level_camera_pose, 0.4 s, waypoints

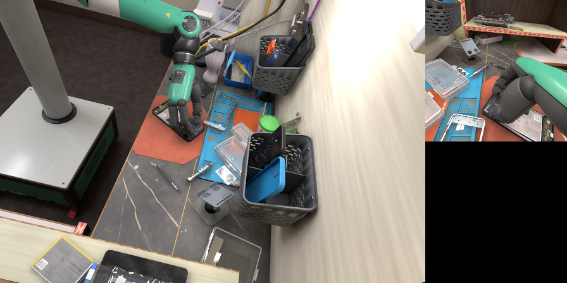R 39 581 505, 36 90 -26, -45 -8 -89, 28, tips 21 33 153, 30 83 155, 6 82 154. Camera 617, 13 78 61, 99 -17 0
R510645376536590474455492411028t500500500i500500500m500500500

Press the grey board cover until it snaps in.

R510647376536590475456492410030i500499500m500503501
